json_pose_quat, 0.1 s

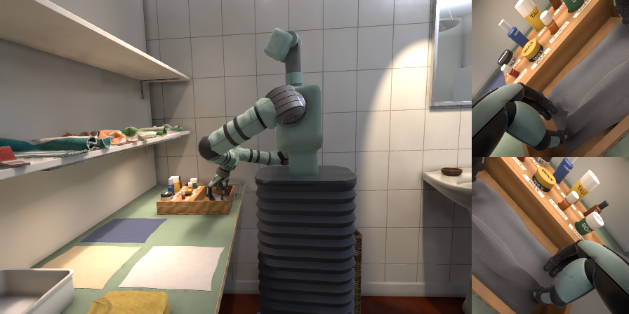R 384 -280 60, -17 -2 -98, 98 10 -17, 27, tips 13 20 105, 18 59 105, 3 59 105. L 365 -96 60, -17 -2 -98, -98 -9 17, 27, tips 13 -20 104, 18 -59 105, 4 -59 105. Base. Camera 14 1196 438, 19 -97 -14, -98 -19 -4
{"right": {"position": [0.384, -0.280, 0.060], "rotation": [0.058, -0.669, -0.739, 0.065], "gripper": 0.027, "thumb": [0.013, 0.020, 0.105], "index": [0.018, 0.059, 0.105], "middle": [0.003, 0.059, 0.105]}, "left": {"position": [0.365, -0.096, 0.060], "rotation": [0.065, 0.737, -0.670, -0.059], "gripper": 0.027, "thumb": [0.013, -0.020, 0.104], "index": [0.018, -0.059, 0.105], "middle": [0.004, -0.059, 0.105]}, "base": [0.000, 0.000, 0.000]}

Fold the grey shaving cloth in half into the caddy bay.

{"right": {"position": [0.387, -0.280, 0.078], "rotation": [0.048, -0.669, -0.739, 0.053], "thumb": [0.012, 0.019, 0.104], "index": [0.017, 0.059, 0.105], "middle": [0.003, 0.060, 0.105]}, "left": {"position": [0.366, -0.096, 0.078], "rotation": [0.053, 0.738, -0.671, -0.049], "thumb": [0.013, -0.019, 0.105]}}
